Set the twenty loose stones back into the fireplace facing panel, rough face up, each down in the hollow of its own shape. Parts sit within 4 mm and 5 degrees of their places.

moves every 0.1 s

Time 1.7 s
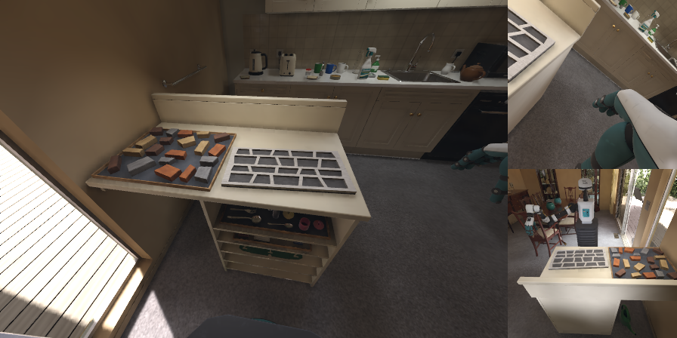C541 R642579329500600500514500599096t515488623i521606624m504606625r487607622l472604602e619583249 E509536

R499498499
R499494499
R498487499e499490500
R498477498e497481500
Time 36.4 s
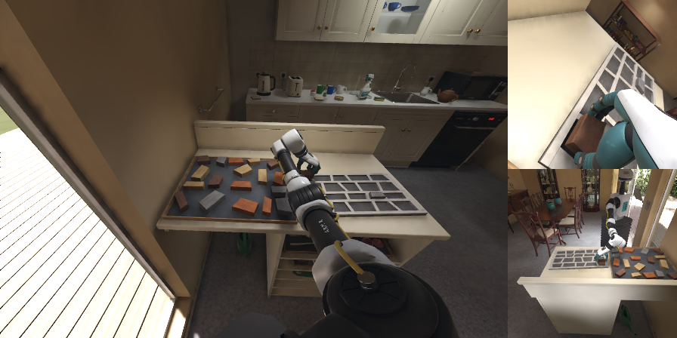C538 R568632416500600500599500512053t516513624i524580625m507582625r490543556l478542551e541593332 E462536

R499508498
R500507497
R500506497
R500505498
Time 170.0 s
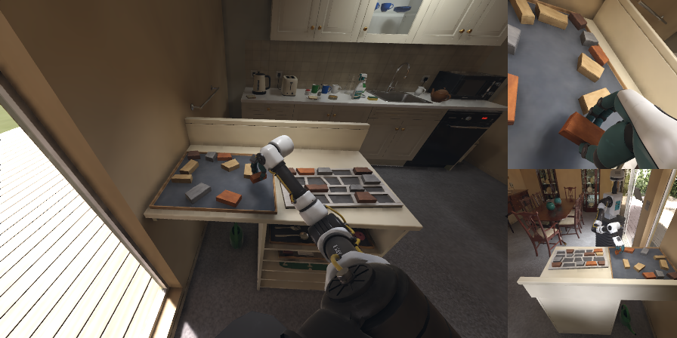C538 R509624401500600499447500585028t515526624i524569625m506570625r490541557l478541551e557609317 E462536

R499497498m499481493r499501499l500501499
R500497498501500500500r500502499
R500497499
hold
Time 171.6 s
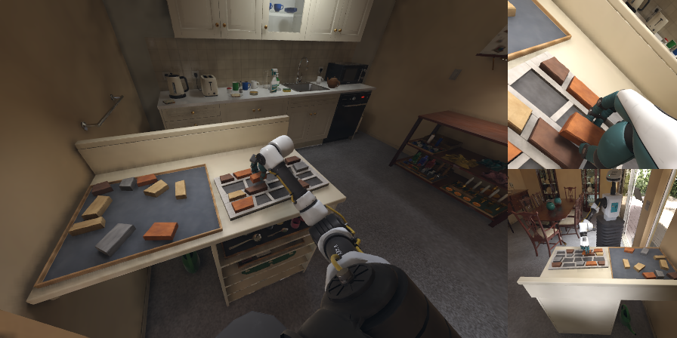C538 R508624401499600500447500585028t515526624i524569625m506569625r490543556l478542551e555609317 E462536

B511488448
B508491462
B505495477
hold
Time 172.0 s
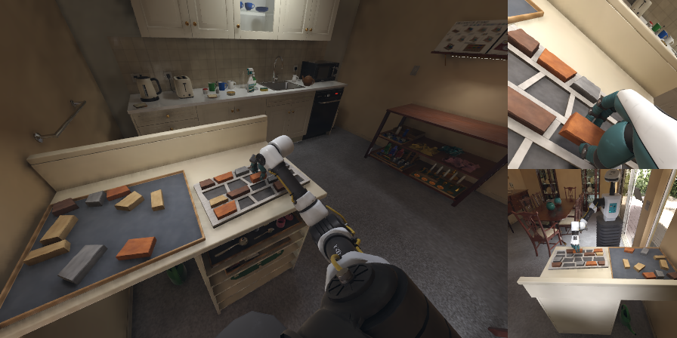C538 R508624400499600500447500585028t515526624i524569625m506569625r490543556l478542551e557609317 E462536

hold
hold
hold
hold
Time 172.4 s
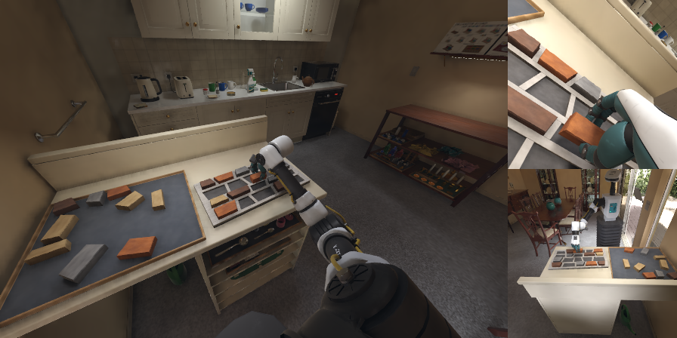C538 R508624401500600500447500585028t515526624i524569625m506569625r490543556l478542551e558609317 E462536

hold
hold
hold
R500503499
R502510499
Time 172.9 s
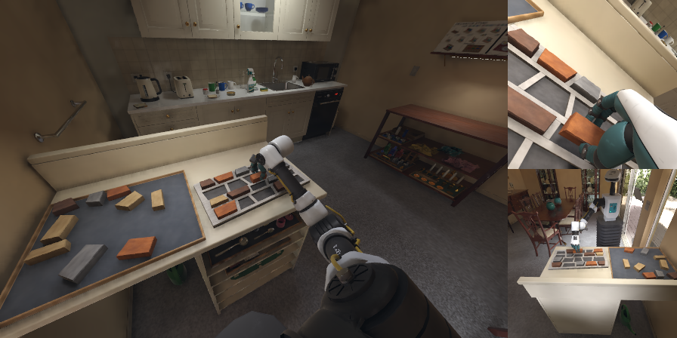C538 R508624401500600500447500585028t515526624i524569625m506569625r490543556l478542551e557609317 E462536

R502516499
R501516499
R500514499
R500512498
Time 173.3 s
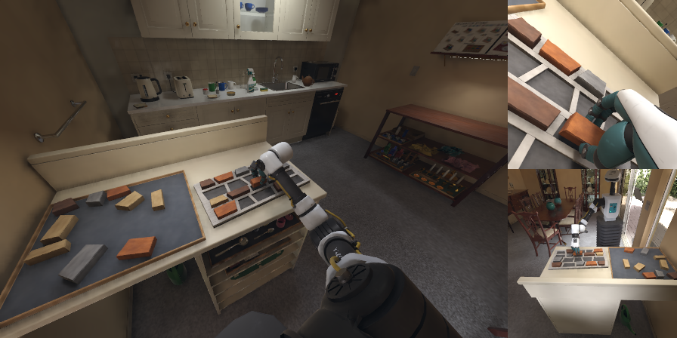C538 R509632401499600500447500585028t515526624i524569625m506569625r490543556l478542551e558612315 E462536

R500509498
R499508498
R499506499
R500506499
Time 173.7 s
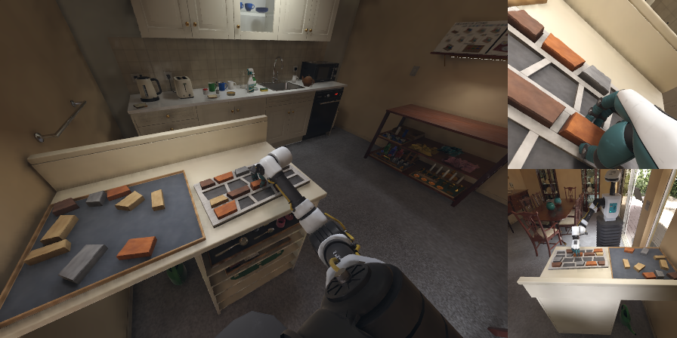C538 R509636401499600500447500585028t515526624i524569625m506569625r490543556l478542551e557613313 E462536

hold
R500499498
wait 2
R500499499t503526491i498486496m500487495
Rt501509498i499495499m500495499
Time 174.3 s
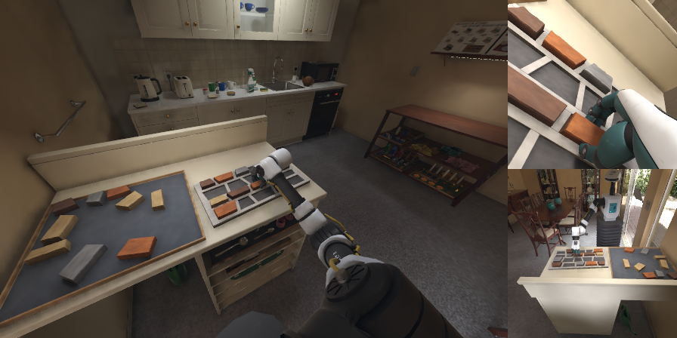C538 R509637401500600500447500585029t515526624i524569625m506569625r490543556l478542551e557614313 E462536

Rt500499500i500501500m500501500
Rt500497500i500503500m499503500
Rt500496500i500505500m500505500
Rt500493500i500506500m500506500r500498504l500498504
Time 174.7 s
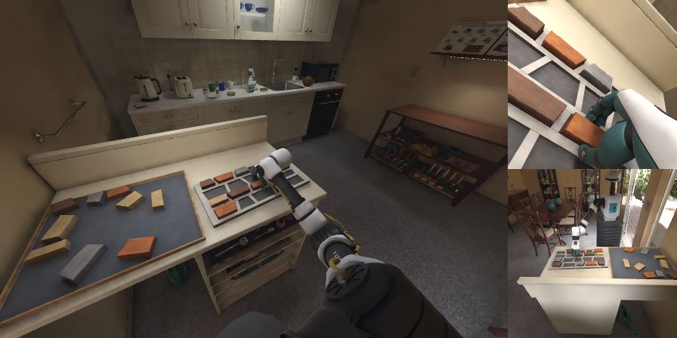C538 R509637401500600500447500585036t515523624i524573625m506573625r490543556l478542551e557614313 E462536

Rt500494500r500499504l500499503
R499498498i500502500r500498507l501498506
hold
R499495499t500504500i499498500m500499500r500499506l501499505
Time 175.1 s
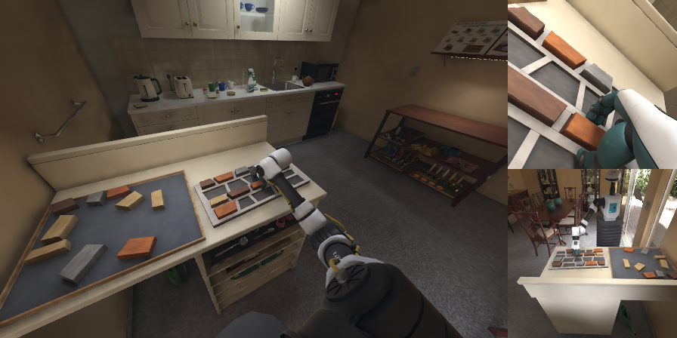C538 R509637401500600500447500585044t515517624i524576625m506577625r490540563l479539557e557614313 E462536

R500491499t501511499i499495499m500495499r500500502l500500502
R500482499t501518497i499492499m500492498r500501498l500501498
R501476499t502518496i499492499m500492498r500500498l501500498
R505473501501497499500t501505499i500500501m500500499l501500499
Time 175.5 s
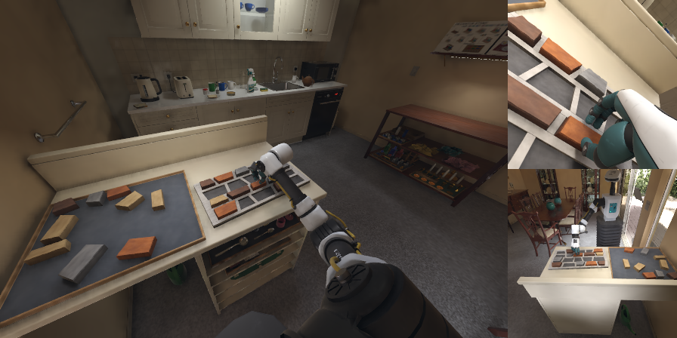C538 R509631401500600500447500585018t516535621i523568624m506569623r490541563l479540556e558612315 E462536

R512476503501492498500t499483503i501513502m500513502r500500502l500500501
R525481508503484496500t499469503i501522501m500521502r500500502l500500502
R538486512504476495500t499472502m500518502r500500502
R549492515506470495500i500510499m500510500r500500502l500500502
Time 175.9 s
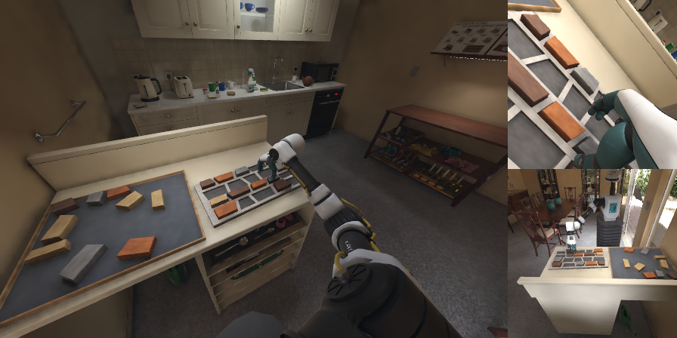C538 R521624405505600505427500569067t515507625i524588626m506589626r490540565l479539558e567603318 E462536

R554495517507467495500l500500501
R553497516508467496500r500500501
R547497514508470497500
R534498510506478498500
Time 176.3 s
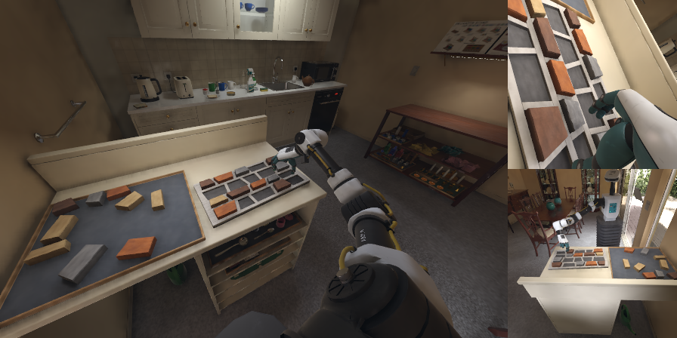C538 R541624413505598517406499533073t515503625i524590625m506590625r490541566l479540559e576590321 E462536

R522499506504485498500
R509499501502492499500
hold
hold
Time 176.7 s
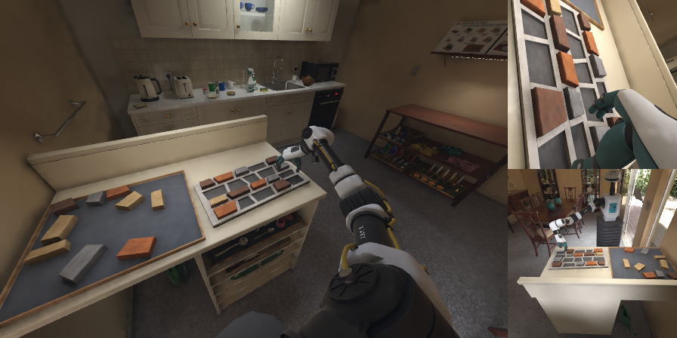C538 R545624414504598520403499523073t515503625i524590625m506590625r490541566l479540559e575587323 E462536

hold
B500500502
B502500508
B505500517
B508500527
